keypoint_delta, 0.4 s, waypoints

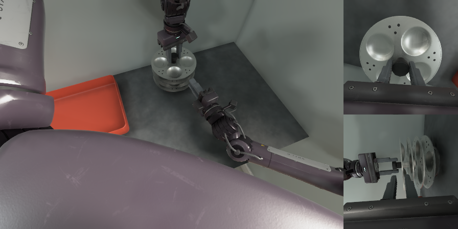R 79 484 366, -46 2 89, 1 100 -2, 17. L 8 464 486, 0 100 0, -84 0 -54, 34. Base. Camera 1367, 0 90 44, 100 0 0

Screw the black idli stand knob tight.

R500500501500501499500501499 L500504501486500491512500507 B500500500
